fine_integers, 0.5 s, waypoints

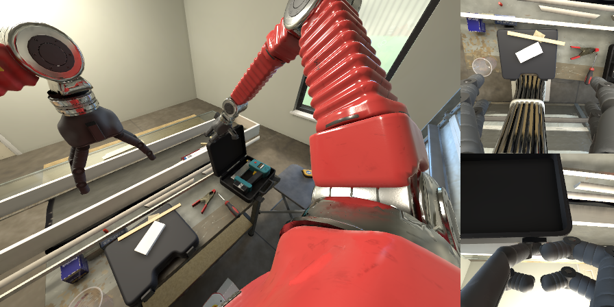R 579 -460 261, 53 3 -85, -6 100 0, 0, tips -1 0 147, 18 11 108, -18 12 108, -18 -12 108. L 468 -62 418, 0 0 -100, 0 -100 0, 126, tips 18 74 147, 18 -74 147, -18 -74 147, -18 74 147. Camera 84 -60 686, 53 -55 -64, -72 -70 0
57888,-46014,26070,-728,25774,175,0,-68,29,14668,1842,1147,10804,-1842,1152,10796,-1842,-1153,10799,46787,-6239,41848,31405,36,-9,12610,1842,7401,14657,1842,-7408,14653,-1842,-7408,14653,-1842,7409,14653

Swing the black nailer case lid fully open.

59976,-46003,24825,-687,25806,185,0,142,-199,14848,1842,1133,10789,-1842,1161,10788,-1842,-1163,10792,46743,-6324,41871,31415,33,-7,12610,1842,7401,14657,1842,-7408,14653,-1842,-7408,14653,-1842,7409,14653
